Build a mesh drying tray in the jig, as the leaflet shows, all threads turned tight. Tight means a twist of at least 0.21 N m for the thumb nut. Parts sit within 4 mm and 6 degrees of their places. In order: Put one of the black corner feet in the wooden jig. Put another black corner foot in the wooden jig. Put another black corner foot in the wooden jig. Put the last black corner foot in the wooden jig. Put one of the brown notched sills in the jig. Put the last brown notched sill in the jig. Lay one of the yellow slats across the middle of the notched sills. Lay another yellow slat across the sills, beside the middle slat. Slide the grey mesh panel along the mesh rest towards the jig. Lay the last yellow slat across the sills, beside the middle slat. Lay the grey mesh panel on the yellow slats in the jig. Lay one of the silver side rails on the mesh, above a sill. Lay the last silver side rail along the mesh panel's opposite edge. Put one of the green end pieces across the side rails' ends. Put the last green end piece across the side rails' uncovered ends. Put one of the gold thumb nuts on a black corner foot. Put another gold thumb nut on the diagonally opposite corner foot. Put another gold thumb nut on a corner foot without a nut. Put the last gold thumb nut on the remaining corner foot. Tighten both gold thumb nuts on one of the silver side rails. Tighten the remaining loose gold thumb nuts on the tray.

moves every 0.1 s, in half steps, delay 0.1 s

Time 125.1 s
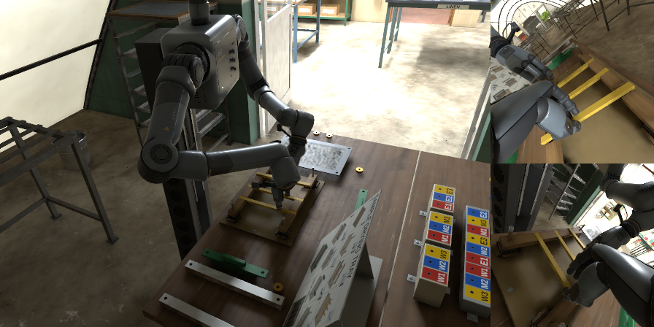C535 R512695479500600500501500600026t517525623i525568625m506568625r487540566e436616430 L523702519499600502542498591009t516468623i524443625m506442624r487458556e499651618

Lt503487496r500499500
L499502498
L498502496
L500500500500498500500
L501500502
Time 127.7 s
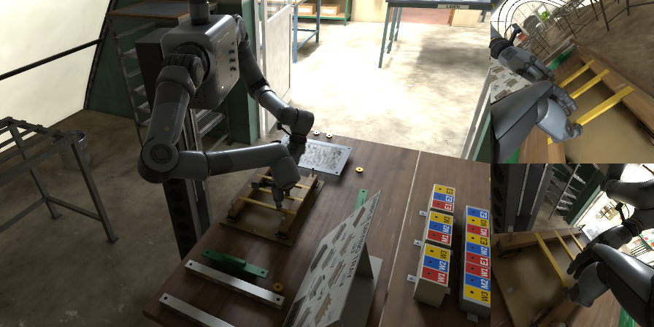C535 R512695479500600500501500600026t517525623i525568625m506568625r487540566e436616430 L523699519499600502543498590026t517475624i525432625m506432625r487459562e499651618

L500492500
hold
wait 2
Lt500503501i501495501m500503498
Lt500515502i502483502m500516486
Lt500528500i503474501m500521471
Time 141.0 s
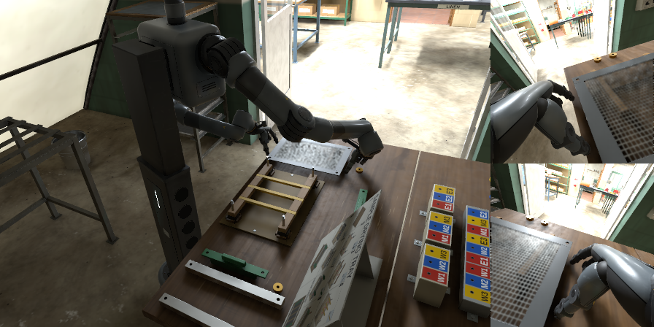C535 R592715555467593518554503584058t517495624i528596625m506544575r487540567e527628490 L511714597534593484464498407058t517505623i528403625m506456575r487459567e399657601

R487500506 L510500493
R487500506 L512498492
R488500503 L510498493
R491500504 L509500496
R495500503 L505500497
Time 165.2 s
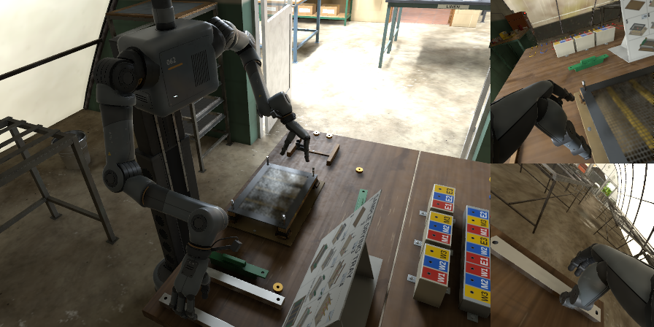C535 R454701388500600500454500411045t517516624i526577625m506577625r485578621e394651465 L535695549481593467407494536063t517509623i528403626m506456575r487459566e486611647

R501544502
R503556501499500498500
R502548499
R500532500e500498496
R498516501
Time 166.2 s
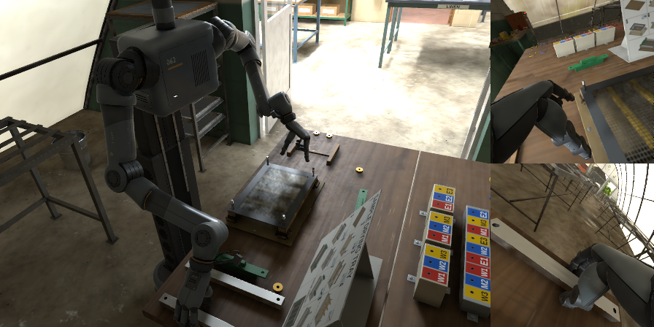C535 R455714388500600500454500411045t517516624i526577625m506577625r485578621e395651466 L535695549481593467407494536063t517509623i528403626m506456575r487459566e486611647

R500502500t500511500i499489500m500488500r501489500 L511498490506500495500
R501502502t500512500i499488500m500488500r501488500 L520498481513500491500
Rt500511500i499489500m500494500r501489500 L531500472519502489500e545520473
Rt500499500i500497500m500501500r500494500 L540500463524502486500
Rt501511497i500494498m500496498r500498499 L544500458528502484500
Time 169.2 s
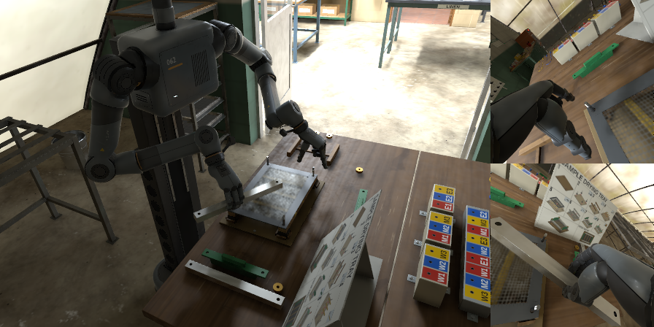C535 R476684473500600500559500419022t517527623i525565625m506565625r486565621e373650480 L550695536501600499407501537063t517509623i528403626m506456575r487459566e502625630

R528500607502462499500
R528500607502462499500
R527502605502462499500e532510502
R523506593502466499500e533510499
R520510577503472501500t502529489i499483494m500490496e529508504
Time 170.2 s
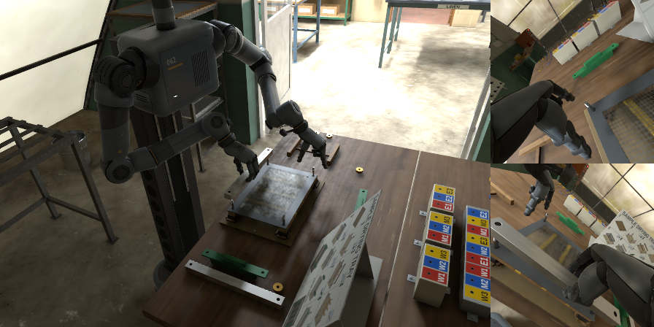C535 R486687511500600500590500456022t517527623i525565625m506565625r486565621e383654483 L550695536501600499407501537063t517509623i528403626m506456575r487459566e502625630

hold
hold
R500502500
R502506499499498498500
R502508499501496497500
R502510499501494497500
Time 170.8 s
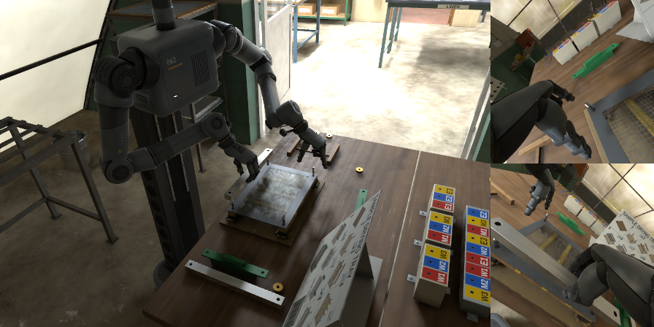C535 R486688511501600500590499456022t517527623i525565625m506565625r486565621e383654482 L550695536501600499407501537063t517509623i528403626m506456575r487459566e502625630

R502510499
R500508500
R498504501
R495504503
R498502501
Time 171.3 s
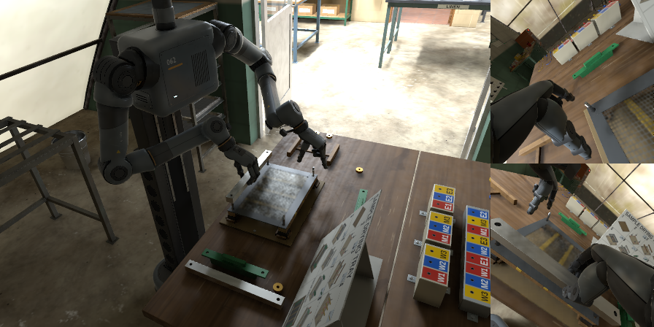C535 R486691511502600501591499458022t517527623i525565625m506565625r486565621e382654481 L550695536501600499407501537063t517509623i528403626m506456575r487459566e502625630

R502502499
R505502497
R505502497
R502502499
R498504501t503530489i499482494m500489496
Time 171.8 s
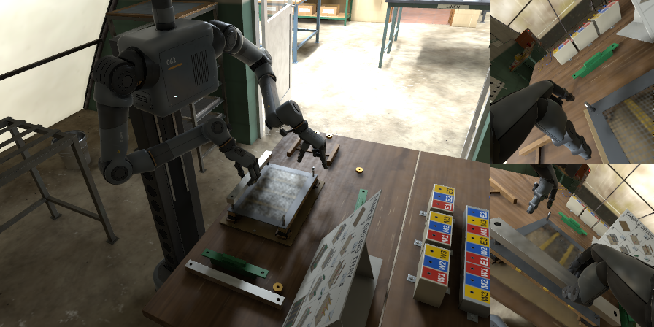C535 R487692511502600501591499458022t517527623i525565625m506565625r486565621e383654481 L550695536501600499407501537063t517509623i528403626m506456575r487459566e502625630

R496506502
R498506501
R501506502
R502504504
R499502503
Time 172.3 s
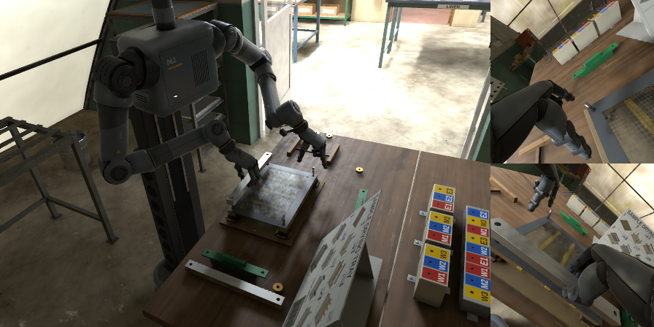C535 R486693511501600501591499458022t517527623i525565625m506565625r486565621e382654481 L550695536501600499407501537063t517509623i528403626m506456575r487459566e502625630

R496502500
R495504498
R497504495
R502504495
R505504497
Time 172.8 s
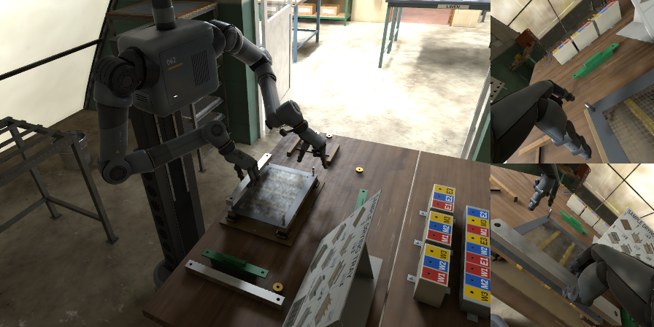C535 R486694511502600501591499458022t517527623i525565625m506565625r486565621e382653481 L550695536501600499407501537063t517509623i528403626m506456575r487459566e502625630

R504502503
R501502506
R498502505
R495502503
R496504500
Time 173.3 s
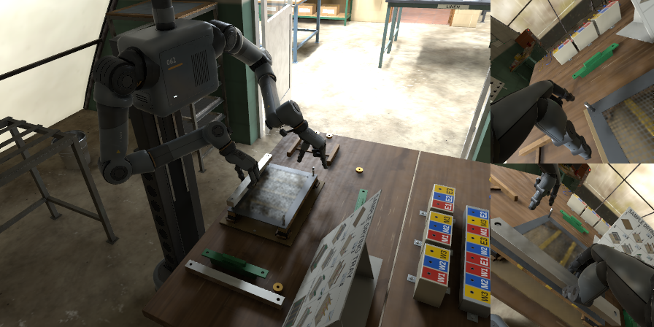C535 R486695511501600501591499458022t517527623i525565625m506565625r486565621e382654481 L550695536501600499407501537063t517509623i528403626m506456575r487459566e502625630

R501504497t503529490i499483494
hold
hold
hold
R499512498
R499524498
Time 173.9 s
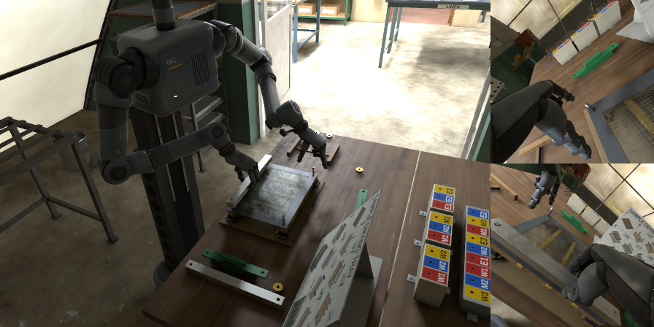C535 R486696511502600501591499458022t517526624i525565625m506565625r486565621e382653481 L550695536501600499407501537063t517509623i528403626m506456575r487459566e502625630

R499522498
R501512497
hold
R500502500
hold
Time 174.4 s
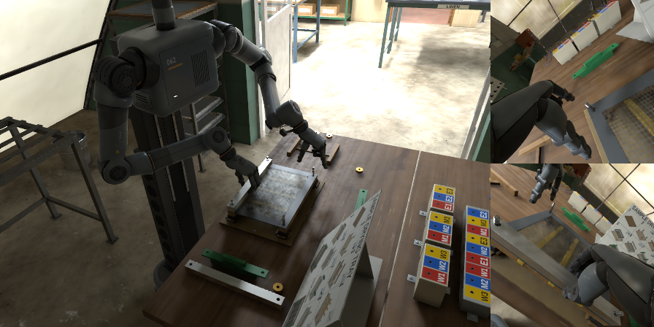C535 R486700511502600501591499458022t517526624i525565625m506565625r486564621e382653481 L550695536501600499407501537063t517509623i528403626m506456575r487459566e502625630

hold
Rt501515496i499492498m500495498r500498499
R500498500t500499500i500499500m500499500r500499500
Ri500501500m500501500r500501500
R500496500t500499500i500502500m500502500r500502500
Rt500499500i500502500m500503500r500503500
R500494500t500498500i500503500m500503500r500503500
R500490500t500493500i501507500m500508500r499509500
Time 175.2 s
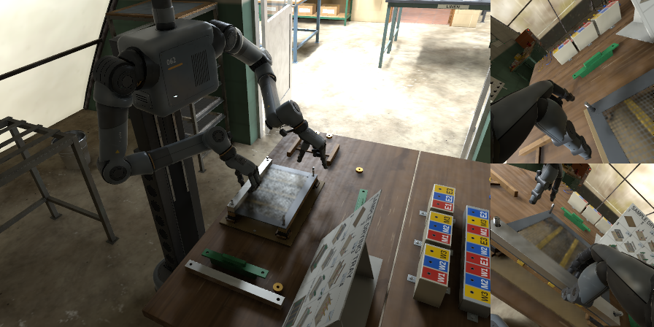C535 R486700511502600501591499458027t517523624i525567625m506567625r486566621e382653481 L550695536501600499407501537063t517509623i528403626m506456575r487459566e502625630

R499486498t500495500i501507500e501500493
R497470490500506500500e500500496
R496458478500516500500t500502500i500499500m500499500r500499500
R489462454500526500500r500498500
R485472434500534500500
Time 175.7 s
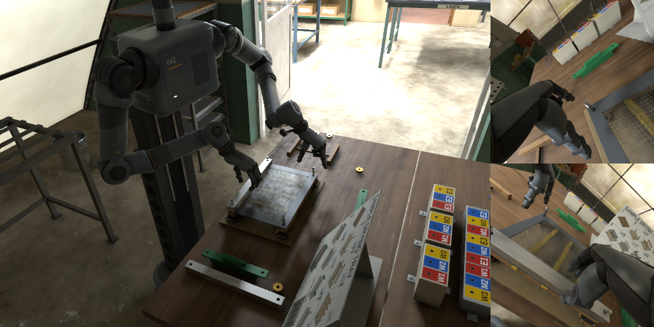C535 R486693508502600501588499453039t517518624i526574625m506574625r485575621e381653481 L550695536501600499407501537063t517509623i528403626m506456575r487459566e502625630

R484480423500538500500
R485486420498538501500
R484490421498538501500e493498504
R484492421498538501500e496498502
R484494421498538501500e500500504
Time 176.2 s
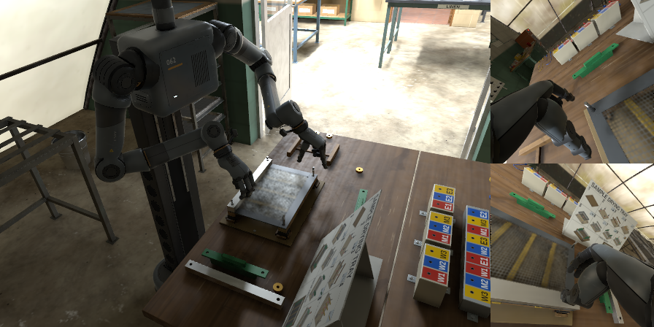C535 R482688490502600500570499429035t517521624i526572625m506572625r485573621e377653483 L550695536501600499407501537063t517509623i528403626m506456575r487459566e502625630

R484494421500538500500
R485496420500538500500
R485498420498538501500
R484500423498538501500
R484500423500538500500e520504499
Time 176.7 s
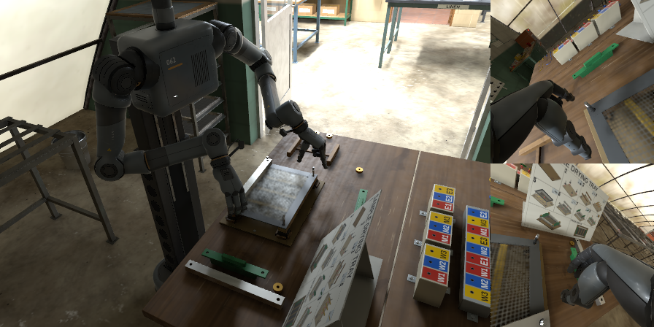C535 R478687466501600500537499407035t517521624i526572625m506572625r485573621e378653485 L550695536501600499407501537063t517509623i528403626m506456575r487459566e502625630

R484500421500538500500e522504494
R484502418498538501500
R485504420500538500500
R484506423500538500500
R484508423498538501500
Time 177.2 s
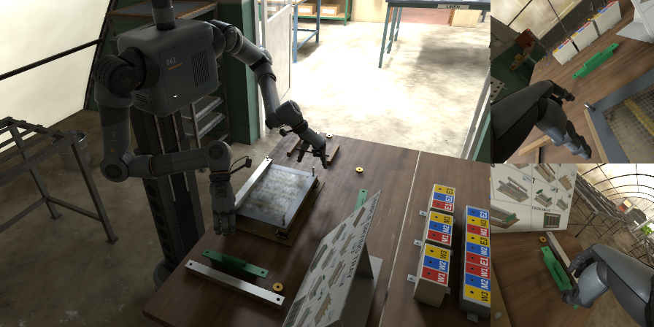C535 R473687444501600500501500400035t517521624i526572625m506572625r485573621e385655485 L550695536501600499407501537063t517509623i528403626m506456575r487459566e502625630

R484512421499538503500
R484516423500538500500e536502478
R487522428500536500500
R490534443500530500500
R494544465500522500500e519496484
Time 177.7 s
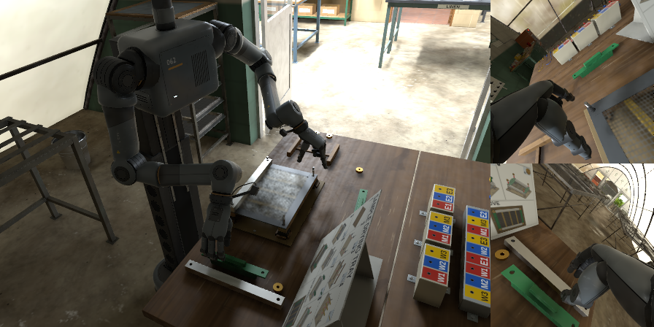C535 R469692423500600500466500406035t517521624i526572625m506572625r485573621e395655481 L550695536501600499407501537063t517509623i528403626m506456575r487459566e502625630

R497540484498512501500e505496487
R498528496e499498494
R498514501
R500504500
hold
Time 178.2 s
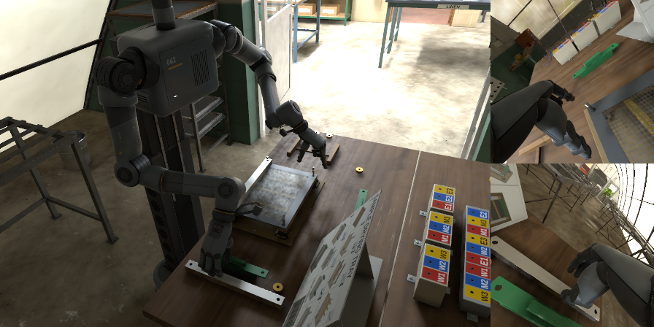C535 R468700418500600500456500410035t517521624i526572625m506572625r485573621e397655479 L550695536501600499407501537063t517509623i528403626m506456575r487459566e502625630

R501500502
hold
hold
hold
R500512500
R502526499
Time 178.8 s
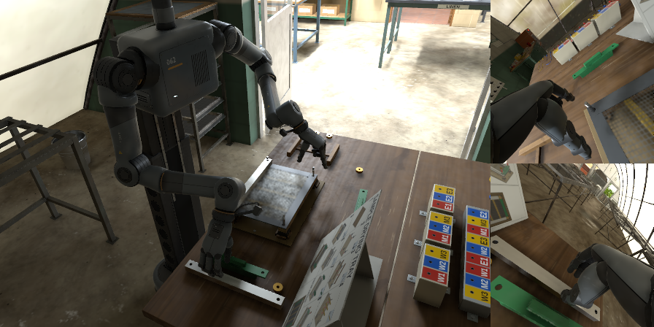C535 R468700419500600500456500410035t517521624i526572625m506572625r485573621e397655479 L550695536501600499407501537063t517509623i528403626m506456575r487459566e502625630

R502544499
R502554499
R502548499
R500532500
R500516500
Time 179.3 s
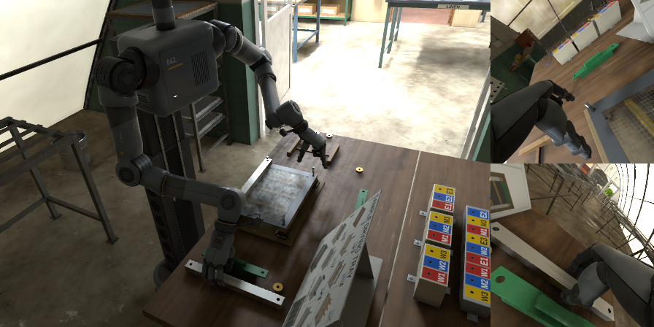C535 R469712418500600500456500410035t517521624i526572625m506572625r485573621e398655479 L550695536501600499407501537063t517509623i528403626m506456575r487459566e502625630

hold
hold
hold
hold
Rt500506500i499494500m500494500r501494500 L501490502
R500502500t500512500m500489500r501489500 L506482508
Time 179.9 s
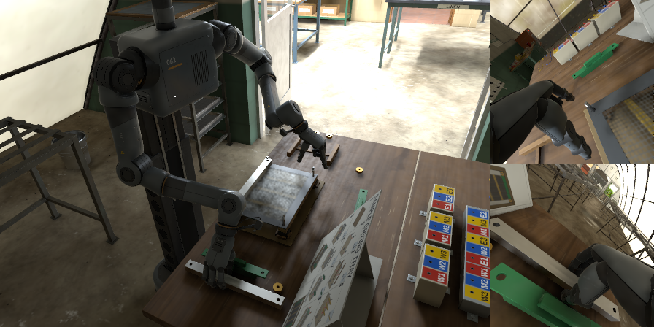C535 R469714418500600500456500410035t517521624i526572625m506572625r485573621e399655479 L550695536501600499407501537063t517509623i528403626m506456575r487459566e502625630

Ri499493500m500494500r501490500 L522486527
Rt500500499i499493499m500500499 L537496549
R499500503502500499500t501512496i499493498m500496498r500497499 L545506560e504456527
Rt502524492i499488496m500492497r500495498 L546512558e504462522
R500490500t504535487i499484494m500490497r500495498 L535512543e502476513
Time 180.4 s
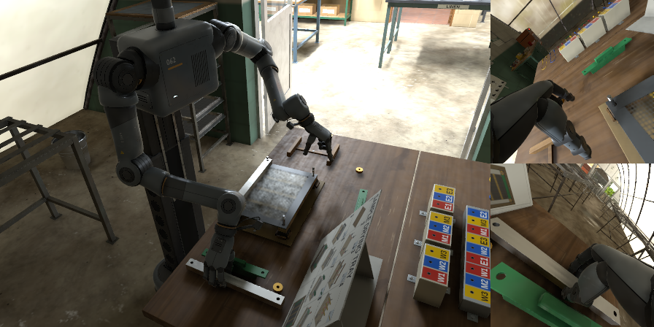C535 R469714419500600501456501410024t517525624i525565625m506566624r486565622e398655479 L559693546501600499407501537063t517509623i528403626m506456575r487459566e503617635

R499474498i499483494 L519508526
R499450498m500490496 L508502512
R501430502500496500500t503533487 L502500504
R512426514500482500500i499482493e485498492
R524432531498470501500e479498490
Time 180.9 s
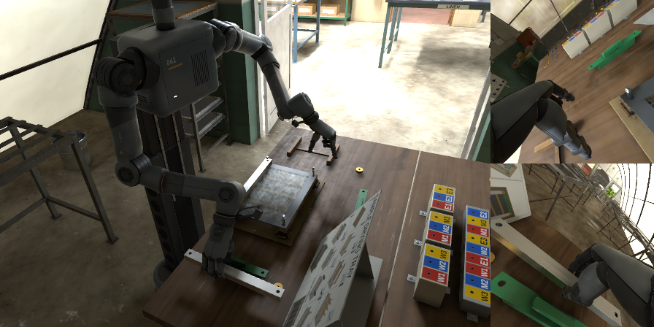C535 R469702419501600501459501409022t517527624i525565625m506565624r486564621e398655480 L563695551501600499407501537063t517509623i528403626m506456575r487459566e503613637

R535446545500464500500
R544460554500462500500
R551470558500462500500
R552474561500462500500
R552478561500462500500
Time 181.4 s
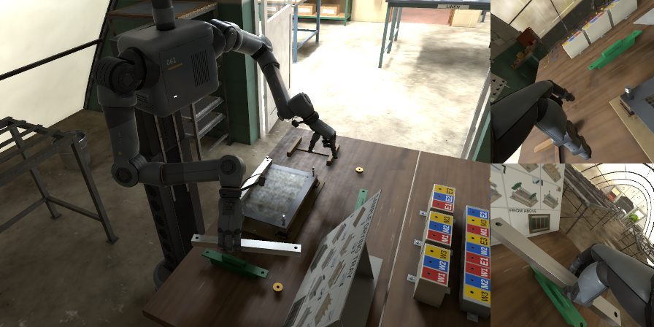C535 R480690432500600500492500400022t517527624i525565625m506565624r486564621e395655479 L563695551501600499407501537063t517509623i528403626m506456575r487459566e503613637

R552482561502462499500e507498492
R552486561501464497500e511498490
R552488561499464498500e514498493
R551488564500462500500e518498496
R553488563502462499500e522498494
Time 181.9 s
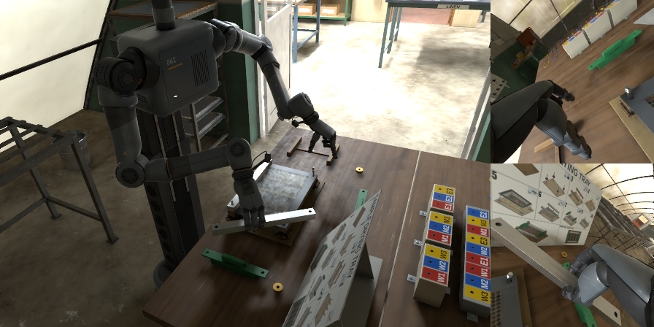C535 R495686450500600499528499404022t517527624i525565625m506565624r486564621e398655477 L563695551501600499407501537063t517509623i528403626m506456575r487459566e503613637

R553492563502462499500e523500493
R553494563500462500500e526498494
R551496564500462500500e529496495
R553494563502462499500e530496494
R553496563501464497500e535492485
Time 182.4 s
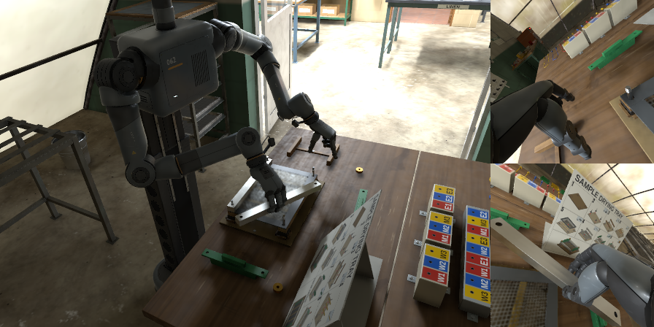C535 R509684467500600500560500420022t517527624i525565625m506565624r486564621e405654475 L563695551501600499407501537063t517509623i528403626m506456575r487459566e503613637

R553498563501464497500e538486468
R553500563502462499500e541484471
R552502561500462500500e543486483
R547504555502466499500e542482477
R538508546502472499500e537482475
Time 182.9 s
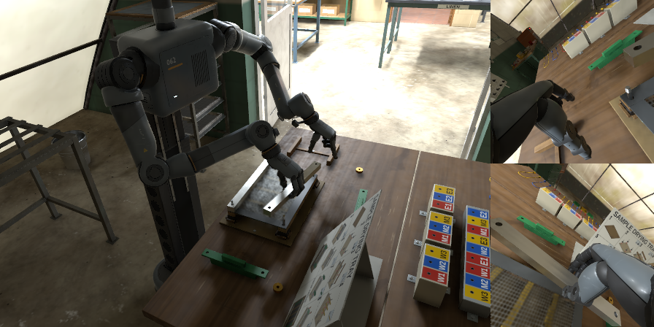C535 R524684485500600500584500446022t517527624i525565625m506565624r486564621e417651470 L563695551501600499407501537063t517509623i528403626m506456575r487459566e503613637

R522514527502484499500e520488486
R508516512502492499500e505496497
R501510502
hold
hold
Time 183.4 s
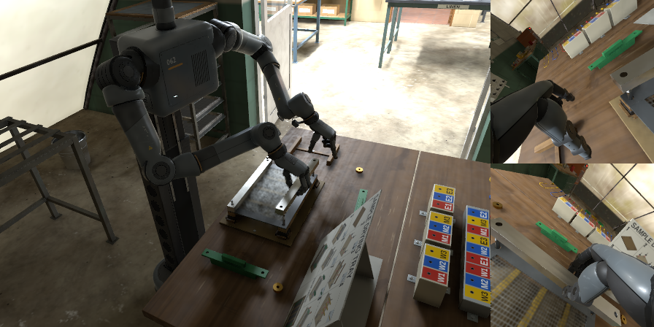C535 R528688490500600500590500456022t517527624i525565625m506565624r486564621e422648467 L563695551501600499407501537063t517509623i528403626m506456575r487459566e503613637

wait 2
R500500500
R502504499500498500500
R504508498501494497500
R505510497501494497500
R504508498
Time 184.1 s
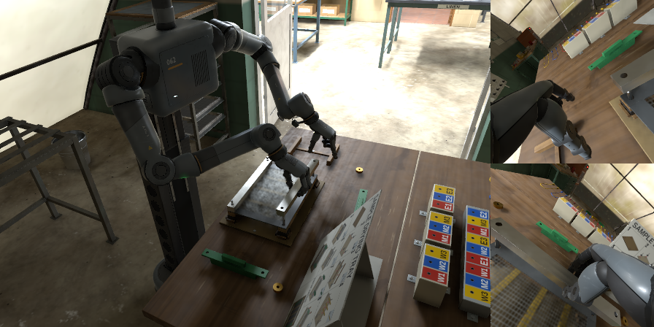C535 R529689489501600501591499458022t517527624i525565625m506565624r486564621e421648466 L563695551501600499407501537063t517509623i528403626m506456575r487459566e503613637

R502506499
R498506501
R495504503
R496502500
R501502497t502532487i499483494
